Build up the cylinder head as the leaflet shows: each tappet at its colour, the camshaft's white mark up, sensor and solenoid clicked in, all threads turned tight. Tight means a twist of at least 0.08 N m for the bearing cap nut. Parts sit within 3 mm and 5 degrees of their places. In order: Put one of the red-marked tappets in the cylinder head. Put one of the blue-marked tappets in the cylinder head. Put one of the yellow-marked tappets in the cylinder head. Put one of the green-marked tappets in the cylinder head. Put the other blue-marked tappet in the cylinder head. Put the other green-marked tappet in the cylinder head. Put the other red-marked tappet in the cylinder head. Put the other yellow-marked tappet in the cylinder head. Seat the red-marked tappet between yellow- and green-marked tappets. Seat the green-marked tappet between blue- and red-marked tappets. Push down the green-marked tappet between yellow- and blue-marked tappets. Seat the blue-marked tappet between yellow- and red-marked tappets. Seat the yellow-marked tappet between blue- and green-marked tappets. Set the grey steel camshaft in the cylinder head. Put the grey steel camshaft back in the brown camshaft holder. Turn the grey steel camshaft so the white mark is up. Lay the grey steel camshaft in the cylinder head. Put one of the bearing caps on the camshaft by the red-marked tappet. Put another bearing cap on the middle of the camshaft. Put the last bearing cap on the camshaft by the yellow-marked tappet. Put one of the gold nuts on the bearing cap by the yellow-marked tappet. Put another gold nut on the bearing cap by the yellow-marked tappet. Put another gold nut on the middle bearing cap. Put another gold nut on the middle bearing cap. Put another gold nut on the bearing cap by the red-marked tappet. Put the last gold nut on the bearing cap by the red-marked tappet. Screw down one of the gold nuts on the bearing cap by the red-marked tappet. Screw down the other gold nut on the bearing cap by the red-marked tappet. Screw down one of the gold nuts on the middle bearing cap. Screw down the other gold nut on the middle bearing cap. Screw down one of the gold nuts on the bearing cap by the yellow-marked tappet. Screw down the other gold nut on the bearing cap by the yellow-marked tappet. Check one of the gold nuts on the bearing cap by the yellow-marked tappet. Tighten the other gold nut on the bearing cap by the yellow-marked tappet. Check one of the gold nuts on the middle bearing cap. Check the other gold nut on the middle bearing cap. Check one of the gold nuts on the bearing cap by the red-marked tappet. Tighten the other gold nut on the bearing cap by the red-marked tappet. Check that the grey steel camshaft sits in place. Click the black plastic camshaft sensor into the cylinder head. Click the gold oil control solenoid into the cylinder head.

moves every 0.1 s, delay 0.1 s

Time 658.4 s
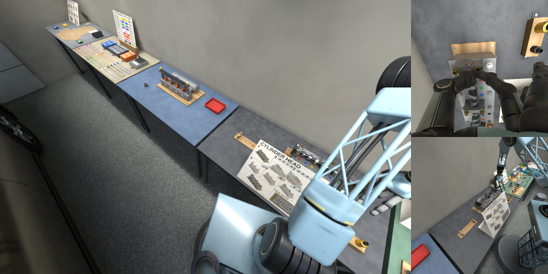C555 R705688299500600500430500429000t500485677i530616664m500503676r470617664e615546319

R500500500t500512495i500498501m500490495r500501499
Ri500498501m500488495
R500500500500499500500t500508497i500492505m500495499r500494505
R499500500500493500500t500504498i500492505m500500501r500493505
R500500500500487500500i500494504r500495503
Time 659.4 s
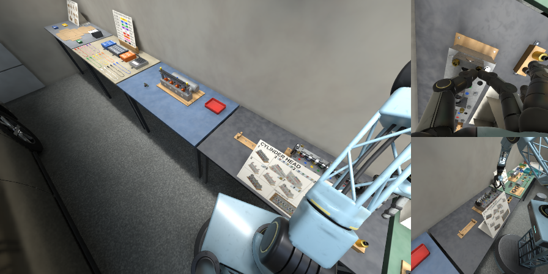C555 R705688299500600500462500407000t500485676i530608669m500505677r470610668e618543313

R500500500500483500500m500499500
R500500500500483500500
R500500500500484500500
R500500501500484500500
R500500500500482499500
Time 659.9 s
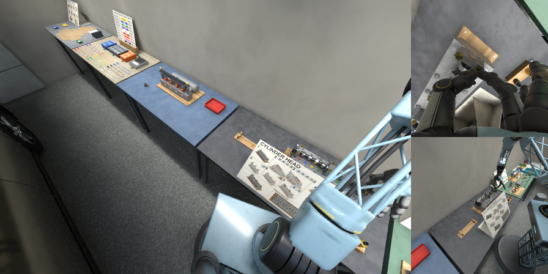C555 R705688299499600500493500400000t500485676i530610668m500505677r470610668e619541309

R501500499500472499500
R500500499500460500500
R500500500500453501500
R500500500500451500500
R500500500500450500500
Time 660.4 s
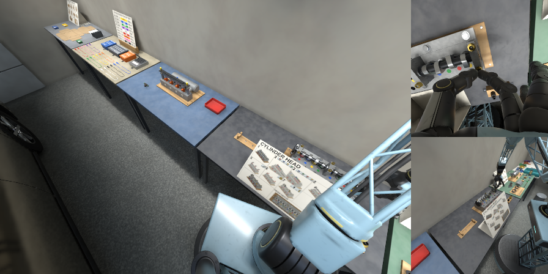C555 R705688299500600499557500418000t500485676i530610668m500505677r470610668e622537301

R500499500500450500500
R500500501500451500500
R500500501500450500500
R500500500500449501500
R500500500500448501500
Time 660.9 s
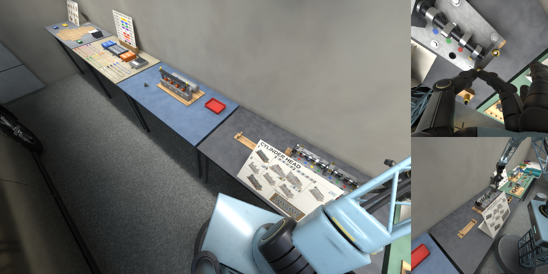C555 R705688299500600499600500500000t500485676i530610668m500505677r470610668e627533288

R500500500500448500500
R500500500500449500500
R499500500500449500500
R500500500500448500500
R500500500500448500500
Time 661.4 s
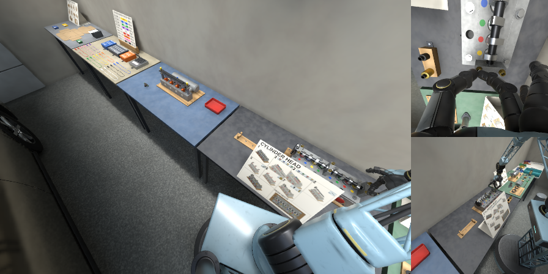C555 R705688300500600500555500583000t500485676i530610668m500505677r470610668e632531276

R499500500500449501500
R499500500500449501500
R500500500500448500500
R499500499500448500500
R499501499500449500500
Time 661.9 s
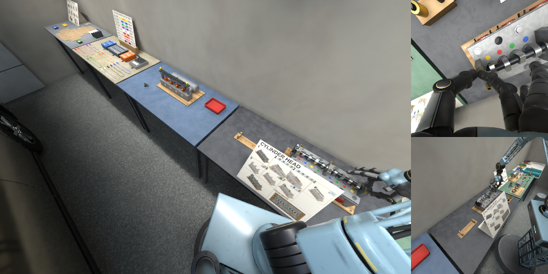C555 R705688300500600500461500592000t500485676i530610668m500505677r470610668e637532263

R500501499500449500500
R500501500500450500500
R499500500500451501500
R499500500500451501500
R500501499500450500500
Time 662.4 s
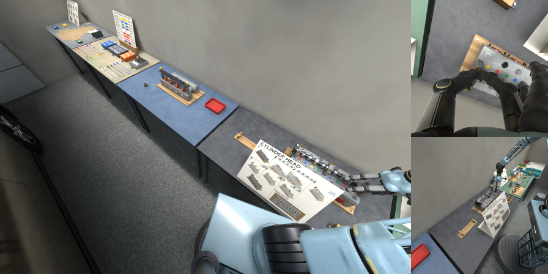C555 R705688300500600500402500521000t500485676i530610668m500505677r470610668e642534250

R500501499500450500500
R500500499500452500500
R500501500500468500500
R500502500500488500500
R500503501
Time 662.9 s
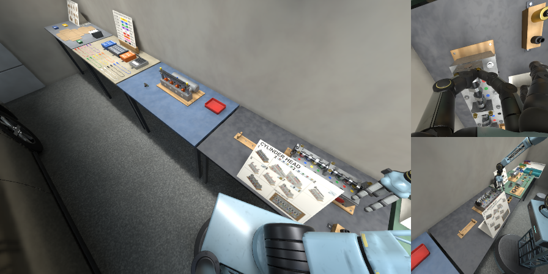C555 R705688299500600499416500446000t500485676i530610668m500505677r470610668e647539239

R500506500
R500509500m500499500
R500511500
R501511501t500506498i500501499m500496500r500501499
R501511501t500517492i500501500m500480491
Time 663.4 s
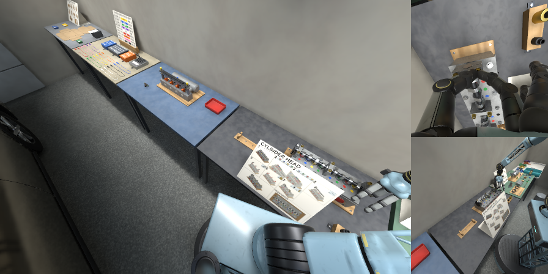C555 R705689299500600500416500446000t500485676i530610668m500504675r470610668e648539239

Rt500527486i500497502m500466480r500497502
Rt500529484i500493505m500462476r500492505
R501510501500502500500t500526486i500492505m500465479r500492505
R501510501500518500500t500523489i500493504m500469483r500494504
R501510501501538501500t500519491i500496502m500473487r500496502
R501510502500548500500t500516493i500499500m500478491r500499500
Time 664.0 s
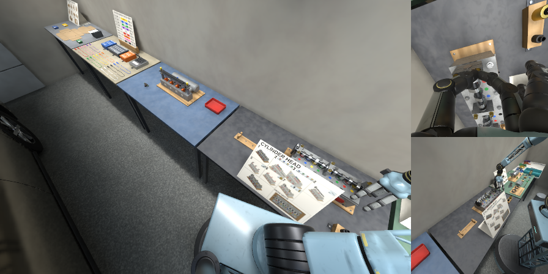C555 R705689300501600500411500455000t500488675i530603673m500504674r470603673e647539241

R501510501500551500500t500512495i500503498m500483494r500502498
R501510501500552500500t500509497i500506497m500489498r500506496
R502510501500553500500t500505499i500508496m500494501r500508495
R502510501500553500500i500508495m500495501r500509495
R501510501500554500500i500507495r500508495
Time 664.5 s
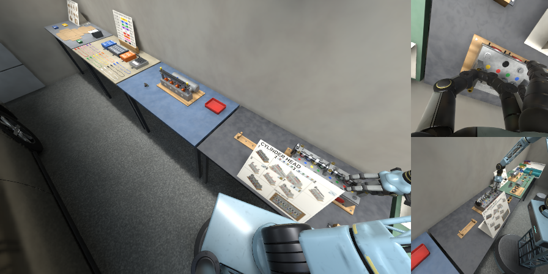C555 R705689300500600500410500544000t500486676i530608670m500504674r470606670e643534253

R502510501500554500500i500506496r500506496
R502510501500554500500i500504497r500504497
R502510501500554500500i500502498r500503498
R502510500500553500500i500501499
R502510499500553500500i500502499
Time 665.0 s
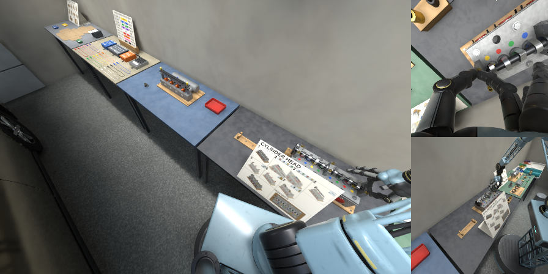C555 R705689300500600500488500599000t500484677i530615665m500502674r470616664e638532266

R502509499500554500500
R502510499500554499500
R501510499500554499500i500502498
R501509498500554500500
R501510498500553500500
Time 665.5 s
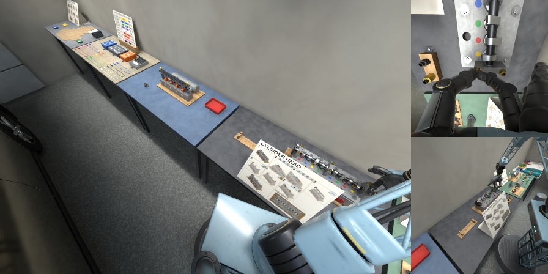C555 R706689300500600500576500564000t500484677i530618663m500502674r470617664e633533279

R500510498499553500500i500499501
R500509498499554500500
R500510498499553500500
R499509498499552500500i500500499
R499509498499551500500i500501499
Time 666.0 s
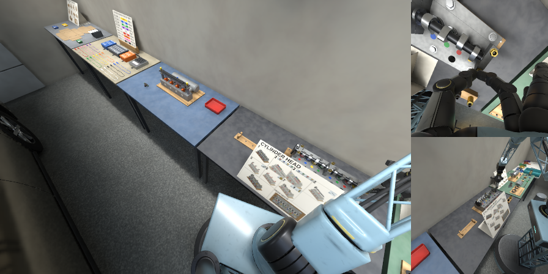C555 R706689300500600501596500472000t500484677i530618663m500502674r470617664e628535291

R498510498499551500500i500500499
R498509499499551501500i500499501
R498509499499550501500i500499501
R498510500499549501500
R497509500499549501500
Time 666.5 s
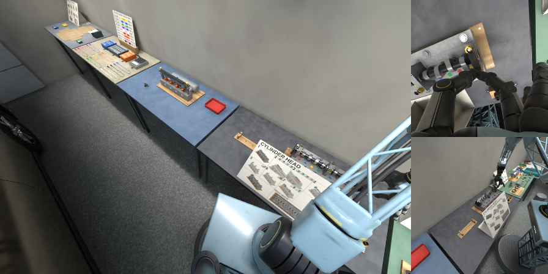C555 R706689299500600501534501406000t500484677i530618663m500501674r470617664e623539304

R498509500499549501500
R498509501500549501500e492520529
R498509501500548501500e493521528
R498509502500547501500e494520525
R498509502499547501500e494520524
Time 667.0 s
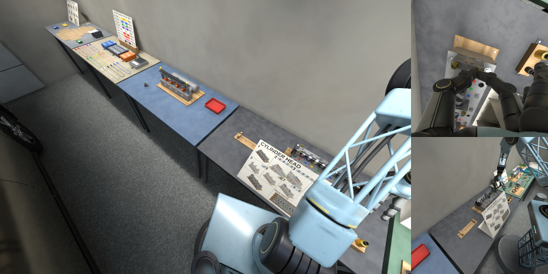C555 R705689299500600501448501415000t500484677i530617663m500501674r470617664e618546317

R499510502500547501500e495521523
R499509503500538501500e497518518
R499509502500520501500
R500509502
R500509502500501500500
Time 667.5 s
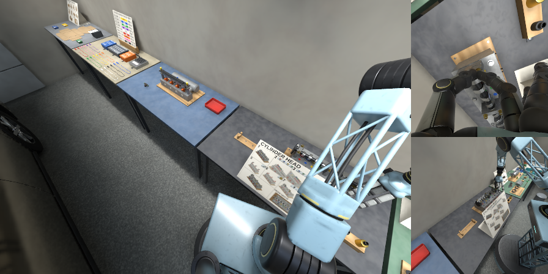C555 R705689299500600500405500468000t500483677i530617663m500501674r470617664e615553325

R500509502500501500500
hold
R500503502
R500491502
R500485503500492501500
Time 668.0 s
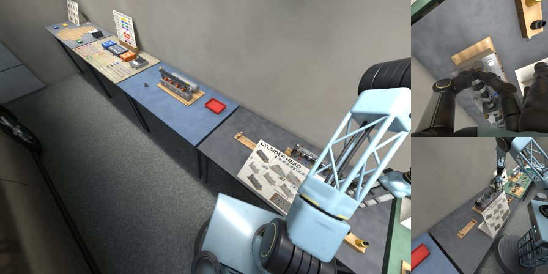C555 R705689299500600500405500468000t500483677i530617663m500501675r470617664e614552326

R502487503500474500500t500509497m500495498
R504494503500460500500t500509496i500499501m500494497
R504499503500462500500t500510496i500498501m500492497r500499501
R502499502501480500500i500497502m500491497r500498501
R500499501501495500500t500511496m500490496r500497502
